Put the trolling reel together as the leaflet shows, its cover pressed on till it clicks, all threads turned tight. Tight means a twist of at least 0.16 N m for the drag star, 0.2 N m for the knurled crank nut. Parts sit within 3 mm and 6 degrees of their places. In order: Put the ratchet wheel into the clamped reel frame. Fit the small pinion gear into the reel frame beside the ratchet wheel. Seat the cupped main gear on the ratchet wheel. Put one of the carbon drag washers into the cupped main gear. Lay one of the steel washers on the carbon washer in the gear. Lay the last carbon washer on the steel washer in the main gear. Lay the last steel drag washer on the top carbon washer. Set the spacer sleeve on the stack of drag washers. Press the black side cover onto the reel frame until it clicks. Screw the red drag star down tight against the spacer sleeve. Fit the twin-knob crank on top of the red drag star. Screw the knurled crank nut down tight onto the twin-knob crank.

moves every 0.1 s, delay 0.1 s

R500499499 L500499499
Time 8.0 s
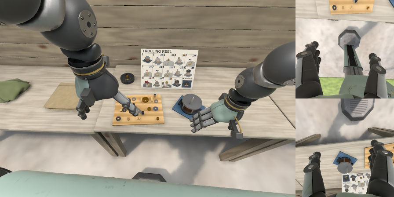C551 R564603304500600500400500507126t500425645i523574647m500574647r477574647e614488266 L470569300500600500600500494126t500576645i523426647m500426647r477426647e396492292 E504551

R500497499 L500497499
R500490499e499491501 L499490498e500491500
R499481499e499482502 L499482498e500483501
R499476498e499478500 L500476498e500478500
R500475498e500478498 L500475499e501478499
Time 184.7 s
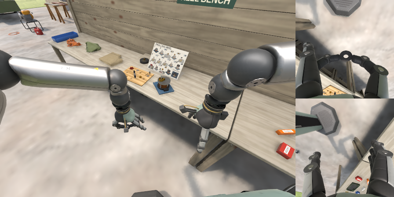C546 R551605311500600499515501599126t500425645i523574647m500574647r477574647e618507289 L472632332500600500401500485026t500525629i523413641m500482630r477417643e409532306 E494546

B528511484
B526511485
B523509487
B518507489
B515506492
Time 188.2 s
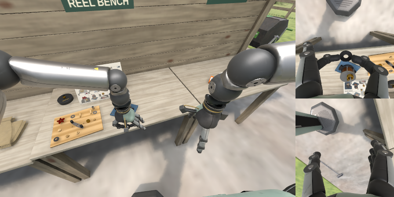C546 R551604311500600499515501599126t500425645i523574647m500574647r477574647e618507290 L472632332500600500401500485026t500525629i523413641m500482630r477417643e410531308 E494546

hold
hold
hold
hold
hold
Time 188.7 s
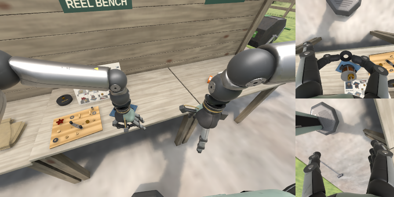C546 R550605312500600499515501599126t500425645i523574647m500574647r477574647e616507291 L472632333500600500401500485026t500525629i523413641m500482630r477417643e408532310 E494546

hold
B504505496
B511512491
Lt500495497m500505499 B519521485
B527529480
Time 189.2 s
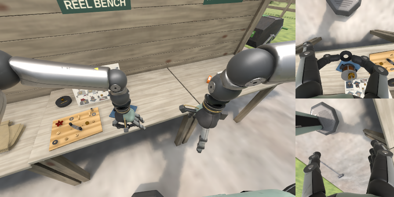C546 R550605312499600500515500599126t500425645i523574647m500574647r477574647e616507292 L471631333499600500401499485026t500525629i523413641m500482631r477417643e408532310 E494546

B533535475
B538540471
B541544468
B544547465
B546548464
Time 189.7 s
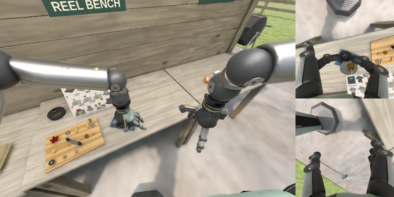C546 R550605312500600499515501599126t500425645i523574647m500574647r477574647e619507291 L472632333500600500401500485026t500524628i523413641m500481632r477417643e411532306 E494546

B546548465
B544546467
Lt500497499m500507497 B541543469
B536538472
B531533475
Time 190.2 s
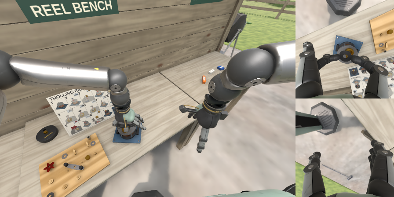C546 R551605311500600499515501599126t500425645i523574647m500574647r477574647e620507289 L472632332500600500401500485026t500524628i523413641m500481632r477417643e411532306 E494546

B525527480
B518520486
B511512491
hold
hold
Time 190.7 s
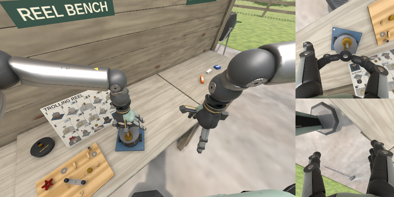C546 R551604311500600499515501599126t500425645i523574647m500574647r477574647e618507289 L472632332500600500401500485026t500524629i523413641m500481632r477417643e410531308 E494546

hold
hold
hold
hold
Lm500507496
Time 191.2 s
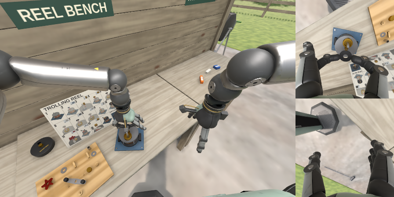C546 R550605312500600499515501599126t500425645i523574647m500574647r477574647e617507291 L472632333500600500401500485026t500524629i523413641m500481632r477417643e408532310 E494546

hold
hold
hold
E505501
E524505
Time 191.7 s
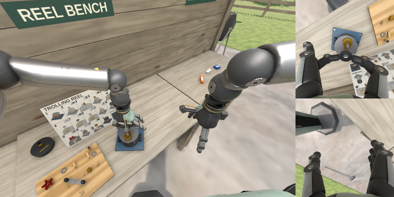C546 R550605311500600499515501599126t500425645i523574647m500574647r477574647e617507291 L472632332500600500401500485026t500525629i523413641m500482631r477417643e409532310 E494546

E554511
E580516
E590518
E577516
E548510
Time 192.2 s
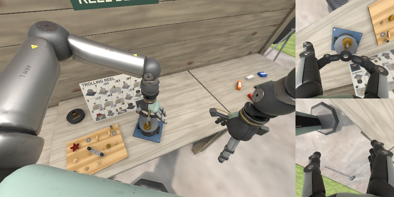C550 R573604292500600499547501589126t500425645i523574647m500574647r477574647e629506251 L506631337500600500402500518026t500525629i523413641m500482631r477417643e439530336 E513550

hold
hold
hold
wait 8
L498500499
L497500499
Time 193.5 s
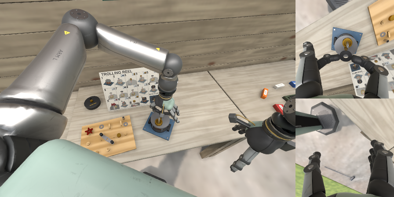C551 R580603283499600499557501582126t500425645i523574647m500574647r477574647e631505235 L518630336500600500404500530026t500525629i523413641m500482631r477417643e451530343 E520551

hold
hold
L499499499t500497499m500507495
hold
hold
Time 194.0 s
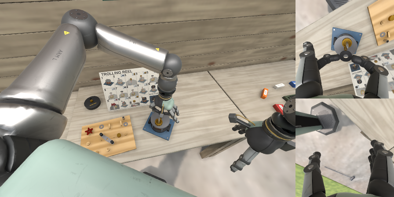C551 R580603283500600499557501582126t500425645i523574647m500574647r477574647e631505235 L518631336500600500404500530026t500525629i523413641m500482631r477417643e451530343 E520551

hold
hold
L498505500
L497512502500500499500
L496519503
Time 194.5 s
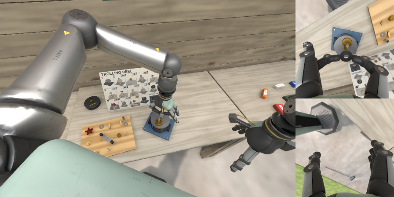C551 R580603283499600499557501582126t500425645i523574647m500574647r477574647e631505235 L518631336500600500404500530026t500526630i523413641m500482630r477417643e451531343 E520551

L495524505500500498500
L496523504
L497519502m500506498
L498512500
L499507500
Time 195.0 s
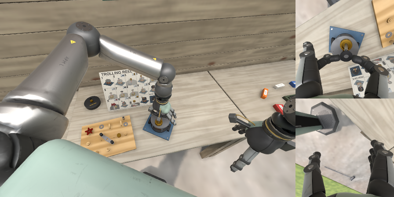C551 R580603283500600499557501582126t500425645i523574647m500574647r477574647e631505235 L516643338502600500405502530026t500526630i523413641m500482630r477417643e450538344 E520551

hold
hold
hold
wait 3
L499500498
L500503498500500501500
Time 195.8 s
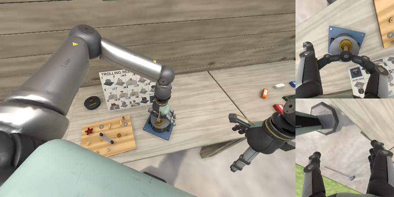C551 R580603283499600499557501582126t500425645i523574647m500574647r477574647e631505235 L516645339502600500405502530026t500526630i523413641m500482630r477417643e450540344 E520551

L500505498500500502500
L499505499
L499504500
L499505500
L499505499
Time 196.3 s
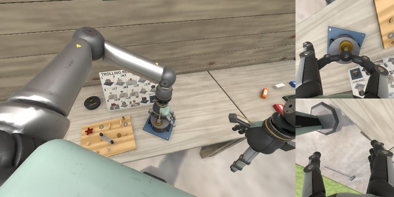C551 R580603283499600499557501582126t500425645i523574647m500574647r477574647e630505235 L516648339500600500405500530026t500526630i523413641m500482630r477417643e452541344 E520551

L499505499
L499505499
L498505499e502500500
L498505499
L499505499
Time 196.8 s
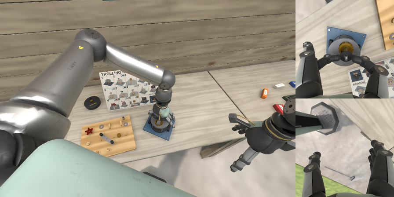C551 R580603283500600499557501582126t500425645i523574647m500574647r477574647e631505235 L516651338500600500405500530026t500526630i523413641m500482630r477417643e453543344 E520551

L499505499
L499505499
L499505499
L499505499t500495498m500505498
L499505499
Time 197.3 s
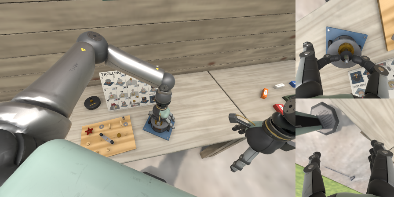C551 R580603283500600499557501582126t500425645i523574647m500574647r477574647e631505235 L516654338500600500405500530026t500526630i523413641m500482630r477417643e453544344 E520551

L499505499
L499505499
L499505499
L499505499
L499505499
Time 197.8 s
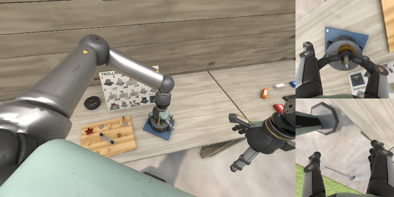C551 R580603283500600499557501582126t500425645i523574647m500574647r477574647e631505235 L516657338500600500405500530026t500525630i523413641m500482630r477417643e454547344 E520551

L499504499
L499503499
L499502499t500498499i500498499m500503499
Lt500501500i500499500m500501500
L499500499m500499500
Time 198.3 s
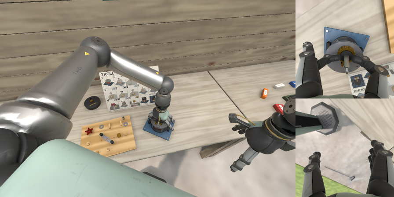C551 R580603283500600499557501582126t500425645i523574647m500574647r477574647e631505235 L516659338500600500405500530026t500526630i523413641m500482630r477417643e454548344 E520551

hold
Lt500502500i500499499m500498500r500499499
Lt500504500i500493495m500493500r500490494
Lt500503499i500491494m500493500r500485491
Lt500501499i500485489m500494500r500485490
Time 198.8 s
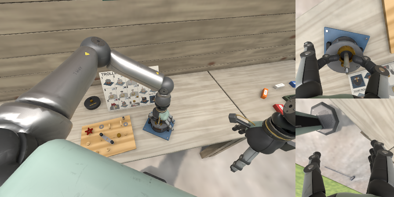C551 R580603283499600499557501582126t500425645i523574647m500574647r477574647e631505235 L516659338500600500405500530032t500528629i523413641m500479630r477412640e454548344 E520551

Li500488491r500490492
Lt500499500i500494495r500495495
Li500496496
Li500496497r500493494
hold
